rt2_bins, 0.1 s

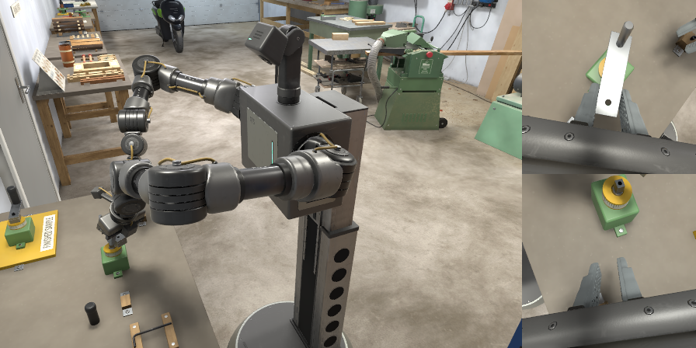R 520 -178 105, 28 43 -86, 96 -16 23, 24. L 565 -13 133, 24 -44 -86, -88 -48 0, 28. Base. Camera 523 908 807, -34 -80 -50, -92 40 0

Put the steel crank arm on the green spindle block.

0 126 122 127 118 131 137 200 130 122 128 128 128 114 255 128 128 128
